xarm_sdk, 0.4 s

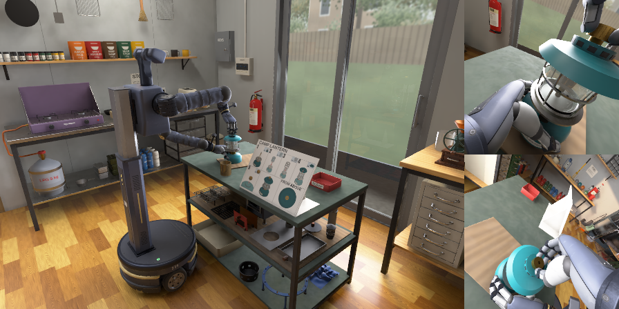R 564 -136 961, 0 0 -100, -5 -100 0, 16, tips 12 32 123, 22 66 125, 3 59 125, -13 58 122, -28 60 110. L 562 -127 788, 43 -70 -57, -85 -52 1, 96, tips 16 20 119, 22 -110 122, 4 -112 124, -12 -110 120, -28 -102 103. Base. Camera -606 -1650 1503, 57 74 -35, 79 -61 -1
right.set_servo_cartesian([563.6, -136.3, 961.1, -180.0, -0.1, -2.8])
right.set_gripper_position(142)
right.move_thumb(11.6, 31.7, 123.4)
right.move_index(22.4, 65.9, 124.8)
right.move_middle(3.4, 59.5, 125.2)
right.move_ring(-13.0, 58.4, 121.8)
right.move_little(-27.6, 60.3, 109.5)
left.set_servo_cartesian([562.2, -126.7, 787.6, 179.4, -55.4, -58.1])
left.set_gripper_position(850)
left.move_thumb(16.3, 20.0, 119.2)
left.move_index(21.9, -109.9, 121.8)
left.move_middle(4.1, -112.0, 123.6)
left.move_ring(-11.5, -109.7, 120.4)
left.move_little(-28.0, -102.4, 103.4)
base.move(0.0, 0.0, 0.0)

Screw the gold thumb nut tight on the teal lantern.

right.set_servo_cartesian([564.6, -137.0, 961.6, -179.9, -0.1, -3.3])
right.set_gripper_position(12)
right.move_thumb(26.6, 56.7, 113.4)
right.move_index(19.4, 51.9, 119.8)
right.move_middle(4.7, 50.7, 121.5)
right.move_ring(-13.0, 58.3, 121.8)
left.set_servo_cartesian([562.3, -126.8, 787.5, 179.4, -55.4, -58.1])
left.move_thumb(12.1, 14.1, 120.8)
left.move_index(21.2, -107.5, 122.6)
left.move_middle(3.6, -104.8, 125.1)
left.move_ring(-11.6, -106.3, 121.6)
left.move_little(-28.0, -102.8, 103.3)
